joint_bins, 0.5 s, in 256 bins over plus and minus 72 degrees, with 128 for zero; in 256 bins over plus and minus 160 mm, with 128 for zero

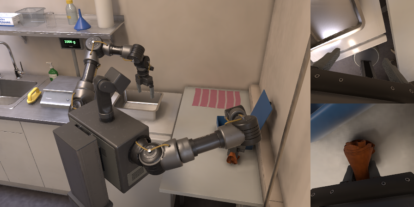R joints 111 41 -125 95 -68 14 -60, 544 -364 17, 0 0 -100, 37 -93 0, 25. L joints 134 30 -119 107 -71 36 -20, 496 227 213, 0 -7 -100, -7 -100 7, 110. Torso joints 703. Base. Camera -477 -833 1055, 59 60 -54, 69 -72 -4

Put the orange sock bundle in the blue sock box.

136 127 129 128 122 134 127 35 128 128 128 128 128 128 128 255 128 128 128 128
